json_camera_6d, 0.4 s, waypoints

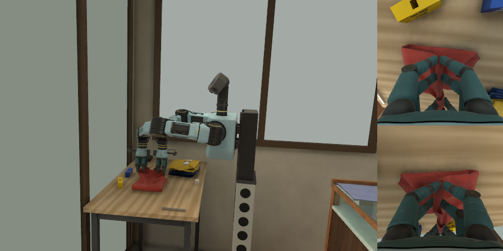R -165 274 1754, -5 100 8, -11 7 -99, 1, tips 18 -6 130, 19 11 130, -19 0 129, -19 -17 130. L -288 267 1769, -5 100 8, 10 -7 99, 0, tips 18 6 132, 19 -10 132, -19 -11 127, -19 7 126. Base. Camera 1450, 4 -99 -16
{"right": {"position": [-0.165, 0.274, 1.754], "rotation": [0.993, 0.061, -0.104, -0.108, 0.072, -0.991], "gripper": 0.001, "thumb": [0.018, -0.006, 0.130], "index": [0.019, 0.011, 0.130], "middle": [-0.019, 0.000, 0.129], "ring": [-0.019, -0.017, 0.130]}, "left": {"position": [-0.288, 0.267, 1.769], "rotation": [-0.993, -0.058, 0.099, 0.103, -0.072, 0.992], "gripper": 0.000, "thumb": [0.018, 0.006, 0.132], "index": [0.019, -0.010, 0.132], "middle": [-0.019, -0.011, 0.127], "ring": [-0.019, 0.007, 0.126]}, "base": [0.000, 0.000, 0.000]}

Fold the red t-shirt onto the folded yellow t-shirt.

{"right": {"position": [-0.160, 0.298, 1.803], "rotation": [0.993, 0.057, -0.104, -0.106, 0.028, -0.994], "gripper": 0.000, "thumb": [0.018, 0.018, 0.115], "index": [0.019, -0.025, 0.106], "middle": [-0.019, -0.030, 0.104], "ring": [-0.019, 0.016, 0.110]}, "left": {"position": [-0.284, 0.290, 1.818], "rotation": [-0.993, -0.059, 0.098, 0.100, -0.026, 0.995], "gripper": 0.000, "thumb": [0.018, -0.023, 0.113], "index": [0.019, 0.031, 0.103], "middle": [-0.019, 0.012, 0.114], "ring": [-0.019, -0.016, 0.112]}, "base": [0.000, 0.000, 0.000]}
